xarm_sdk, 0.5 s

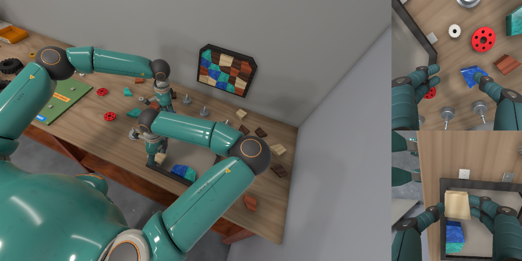R 370 -79 936, 0 0 -100, 99 13 0, 39, tips 0 -28 145, 12 27 146, -12 29 146. L 558 -8 964, 1 -1 -100, 57 82 0, 58, tips 0 38 146, 12 -37 147, -12 -37 147. Base. Camera 98 -313 1610, 55 18 -81, 41 -91 7
right.set_servo_cartesian([369.7, -79.4, 936.0, -180.0, 0.1, 97.2])
right.set_gripper_position(261)
right.move_thumb(0.0, -27.7, 145.4)
right.move_index(11.5, 26.7, 146.3)
right.move_middle(-11.5, 29.4, 146.5)
left.set_servo_cartesian([558.3, -8.0, 964.2, -179.7, 0.9, 145.3])
left.set_gripper_position(390)
left.move_thumb(0.0, 37.9, 145.7)
left.move_index(11.5, -37.1, 146.6)
left.move_middle(-11.5, -37.1, 146.8)
base.move(0.0, 0.0, 0.0)

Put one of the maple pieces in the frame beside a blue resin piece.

right.set_servo_cartesian([370.7, -79.9, 929.5, -180.0, 0.1, 97.5])
right.set_gripper_position(160)
right.move_thumb(0.0, -16.9, 142.8)
right.move_index(11.5, 19.1, 144.7)
right.move_middle(-11.5, 20.3, 144.7)
left.set_servo_cartesian([558.1, -8.0, 964.3, -179.7, 0.9, 145.3])
left.set_gripper_position(394)
left.move_thumb(0.0, 38.2, 145.7)
left.move_index(11.5, -37.5, 146.6)
left.move_middle(-11.5, -37.4, 146.8)
base.move(-0.2, 0.0, 0.0)
